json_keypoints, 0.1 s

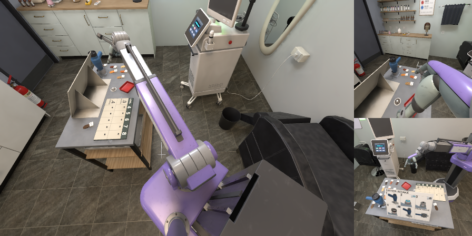R 823 -166 338, 44 43 -79, 70 -72 0, 65, tips 15 -10 122, 16 103 119, 7 36 86, -9 31 79, -18 33 70. Base. Head -47 57. Camera 4 120 809, 37 -40 -84, -73 -68 0
{"arm": {"points": [770.7, -217.6, 432.9, 793.5, -135.8, 338.1, 852.7, -196.4, 337.9], "thumb": [15.0, -10.0, 122.0], "index": [15.9, 103.2, 118.6], "middle": [6.5, 36.2, 86.5], "ring": [-8.7, 31.2, 78.5], "little": [-18.4, 32.6, 70.5]}, "base": [0.0, 0.0, 0.000], "head": [-0.825, 0.992]}

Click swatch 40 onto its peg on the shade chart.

{"arm": {"points": [770.2, -217.4, 433.2, 792.8, -135.3, 338.5, 852.3, -196.1, 338.3], "thumb": [14.8, -9.7, 122.0], "index": [15.8, 103.4, 119.0], "middle": [6.6, 36.2, 86.4], "ring": [-8.8, 31.2, 78.2], "little": [-17.9, 32.8, 70.5]}, "base": [6.7, -45.9, 0.017]}
